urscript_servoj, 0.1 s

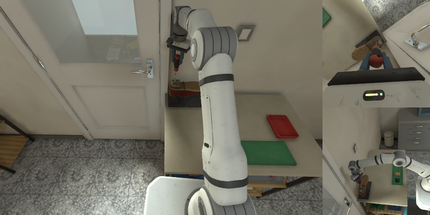R joints -11 45 59 0 75 -143, 728 128 346, 1 1 -100, 45 90 1, 33. Torso joints 594. Base. Head 5 50. Camera 0 156 820, 64 5 -77, 8 -100 0
servoj([-0.1871, 0.7836, 1.0282, 0.0049, 1.3172, -2.4936])
rq_move(179)
set_torso([0.594])
set_base([0.000, 0.000, 0.0000])
set_head([0.0807, 0.8799])

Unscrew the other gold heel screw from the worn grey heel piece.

servoj([-0.1836, 0.7703, 1.0521, 0.0133, 1.2983, -1.9627])
rq_move(200)
set_head([0.0815, 0.8772])
